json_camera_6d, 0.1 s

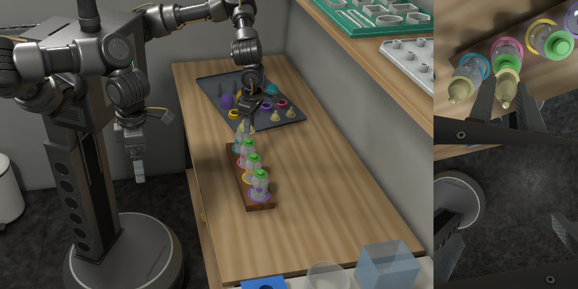R -193 43 1057, 0 79 61, 21 60 -78, 110. L 114 -61 1506, -1 79 61, -46 54 -71, 25. Base. Camera 1855, 1 -80 -61
{"right": {"position": [-0.193, 0.043, 1.057], "rotation": [0.978, -0.126, 0.166, 0.209, 0.596, -0.776], "gripper": 0.110}, "left": {"position": [0.114, -0.061, 1.506], "rotation": [0.887, 0.290, -0.359, -0.461, 0.536, -0.707], "gripper": 0.025}, "base": [0.000, 0.000, 0.000]}

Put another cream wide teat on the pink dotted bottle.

{"right": {"position": [-0.193, 0.042, 1.058], "rotation": [0.978, -0.126, 0.166, 0.209, 0.596, -0.776], "gripper": 0.110}, "left": {"position": [0.114, -0.041, 1.518], "rotation": [0.887, 0.287, -0.362, -0.461, 0.534, -0.708], "gripper": 0.022}, "base": [0.000, 0.000, 0.000]}
